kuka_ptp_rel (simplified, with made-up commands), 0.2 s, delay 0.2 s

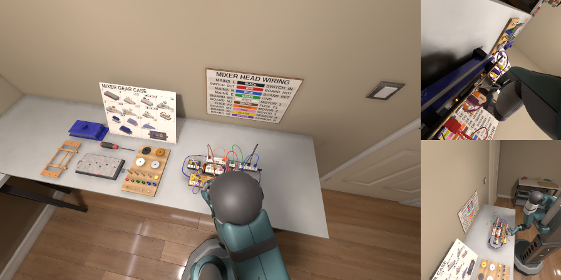R joints -100 60 135 -95 -90, 8 480 126, 45 88 -14, -89 44 -12, 0, tips 18 41 107, 19 51 109, 6 45 62. Torso joints 738. Base. Head 82 58. Camera -50 239 856, 7 52 -85, 99 -14 0

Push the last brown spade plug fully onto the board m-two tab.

PTP_REL {A1 0.01, A2 0.69, A3 -0.52, A4 -0.15, A5 0.00}
